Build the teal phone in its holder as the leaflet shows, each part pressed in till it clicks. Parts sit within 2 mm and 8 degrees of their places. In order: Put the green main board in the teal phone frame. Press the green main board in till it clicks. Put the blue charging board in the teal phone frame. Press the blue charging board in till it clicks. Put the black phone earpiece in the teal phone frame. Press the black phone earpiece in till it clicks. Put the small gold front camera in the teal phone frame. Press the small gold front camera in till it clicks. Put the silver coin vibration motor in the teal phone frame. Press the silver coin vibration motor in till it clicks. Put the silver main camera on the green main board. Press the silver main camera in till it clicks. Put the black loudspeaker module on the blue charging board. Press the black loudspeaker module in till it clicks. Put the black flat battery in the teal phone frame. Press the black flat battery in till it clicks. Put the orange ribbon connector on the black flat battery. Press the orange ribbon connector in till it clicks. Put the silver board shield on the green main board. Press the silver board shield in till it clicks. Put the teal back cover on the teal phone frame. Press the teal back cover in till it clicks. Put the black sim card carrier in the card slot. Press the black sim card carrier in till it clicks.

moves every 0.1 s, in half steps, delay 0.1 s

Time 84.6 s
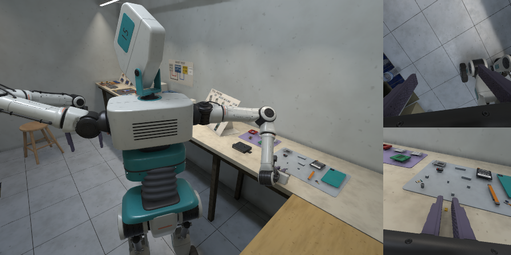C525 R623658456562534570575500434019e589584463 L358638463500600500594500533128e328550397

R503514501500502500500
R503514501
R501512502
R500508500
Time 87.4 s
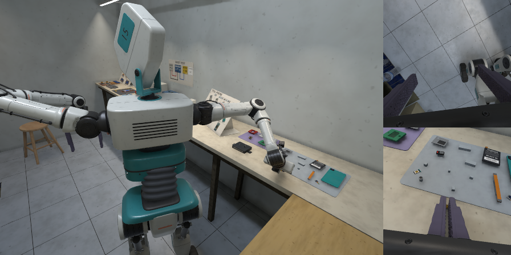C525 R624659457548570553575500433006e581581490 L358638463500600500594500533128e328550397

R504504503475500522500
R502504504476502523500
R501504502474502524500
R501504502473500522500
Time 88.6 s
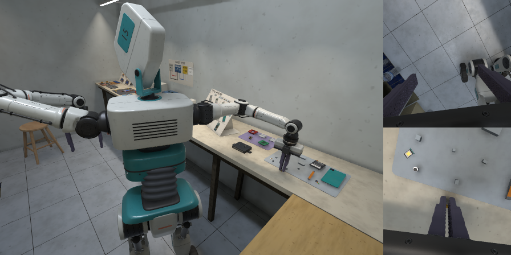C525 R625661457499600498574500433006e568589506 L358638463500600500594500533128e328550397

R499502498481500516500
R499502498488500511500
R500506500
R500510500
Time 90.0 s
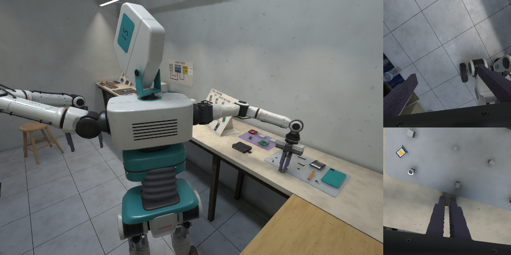C525 R625663457488598485574499433017e569590505 L358638463500600500594500533128e328550397

hold
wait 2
R498496501e496506502
R498490501502500499500e498506501
R502490499511500490500
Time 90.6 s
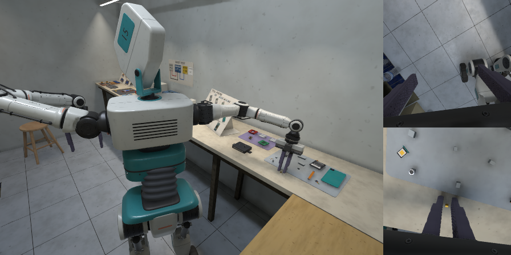C525 R625662457488598486574500433017e569591505 L358638463500600500594500533128e328550397

R503494501522500482500
R501494502525500478500
R502492499526500476500
R502494499527498478500
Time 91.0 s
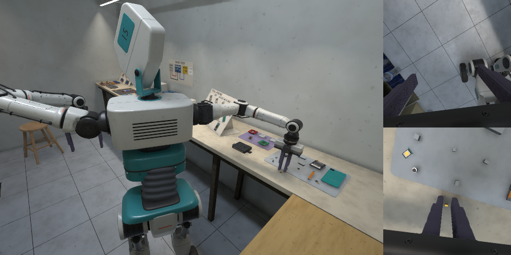C525 R625661457504600504574500433017e568588506 L358638463500600500594500533128e328550397

R502494499525500478500
R500494500525500478500
R500496500527500478500
R501498497527500478500
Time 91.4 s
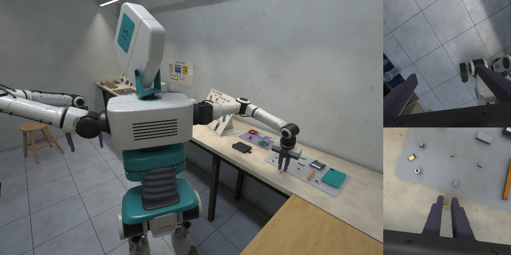C525 R625660457521595524574500433017e571584504 L358638463500600500594500533128e328550397

R500498500527500478500
R499498498524500477500
R499498498524500477500
R499498498527500478500
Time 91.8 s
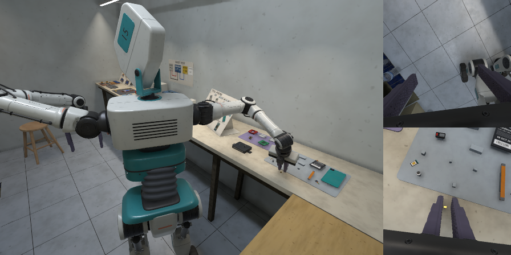C525 R625659457538583542574499433017e576582497 L358638463500600500594500533128e328550397

R497500499527500478500
R496500497527500478500
R496500497527500478500
R499500498525498478500
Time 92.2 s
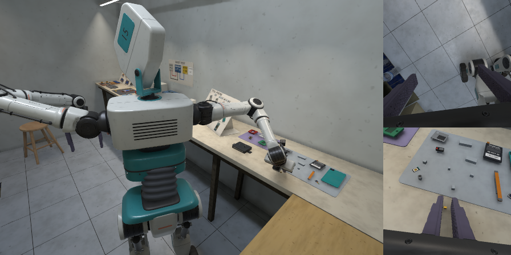C525 R625659456552564557574500433017e583581484 L358638463500600500594500533128e328550397

R499500498523498479500
R499500498519500484500
R499500498512502489500
R499500498506500495500
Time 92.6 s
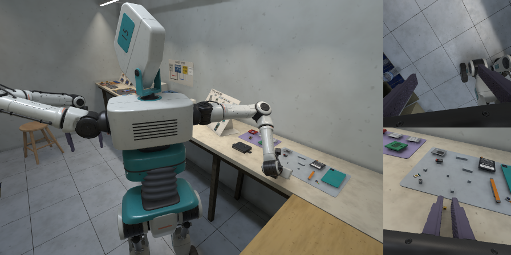C525 R625659456559548565574500433017e587582473 L358638463500600500594500533128e328550397

hold
hold
hold
hold
R500502504
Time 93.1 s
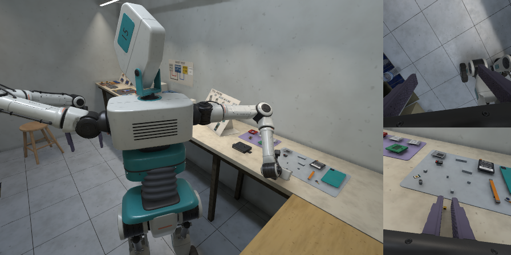C525 R625659456559547566574500433017e587582472 L358638463500600500594500533128e328550397

R499504507
R498508505
R501510502
R500508500
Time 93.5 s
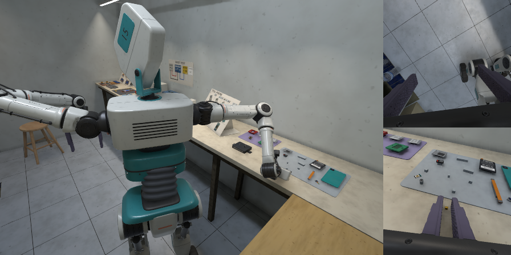C525 R625661457559547566574500433017e587583472 L358638463500600500594500533128e328550397

R500506500
hold
hold
R500500500500500500497
hold
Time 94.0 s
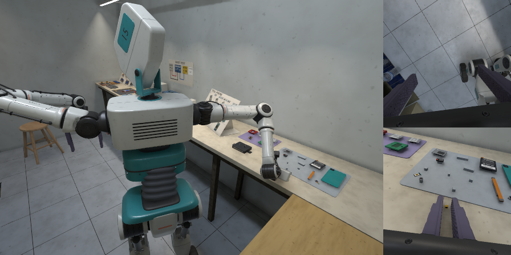C525 R624661457559547566574500433017e587583471 L358638463500600500594500533128e328550397

hold
R500500500500500500497
hold
R500500500500500500497
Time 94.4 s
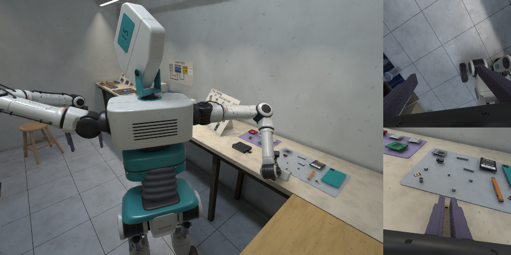C525 R624661457559547566574500433012e587583471 L358638463500600500594500533128e328550397

hold
R500500500500500500497
hold
hold
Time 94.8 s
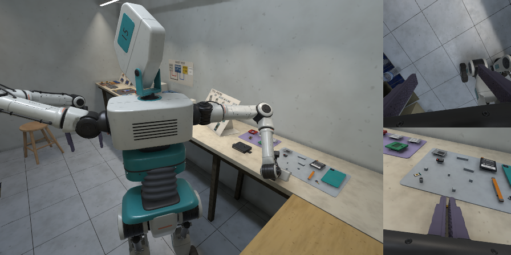C525 R624661457559547566574500433006e587583471 L358638463500600500594500533128e328550397

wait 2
R500496500500500500508
R500492500499500503500
R501490502489500510500
R501490502479500517500
R501494502477500521500
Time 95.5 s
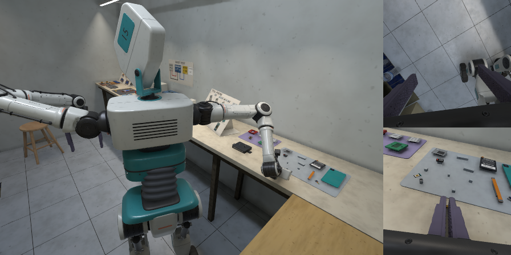C525 R625660457556554563575500433006e585581479 L358638463500600500594500533128e328550397

R501500502477502521500
R503504501477502521500
R501504502475500522500
R501502502475500522500
